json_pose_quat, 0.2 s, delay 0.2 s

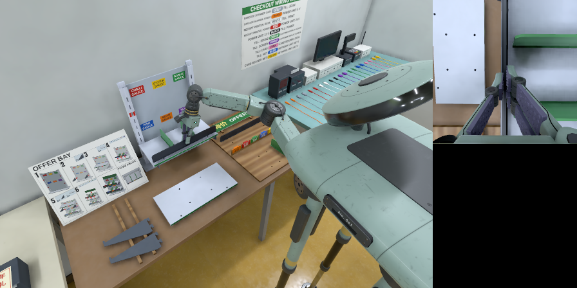R 750 318 201, -6 30 -95, 98 21 1, 3. Base. Camera -163 526 983, 69 -28 -66, -41 -91 -5
{"arm": {"position": [0.750, 0.318, 0.201], "rotation": [0.118, -0.620, -0.769, -0.100], "gripper": 0.003}, "base": [0.000, 0.000, 0.000]}

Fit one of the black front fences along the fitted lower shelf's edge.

{"arm": {"position": [0.753, 0.316, 0.199], "rotation": [0.111, -0.618, -0.770, -0.110], "gripper": 0.000}}
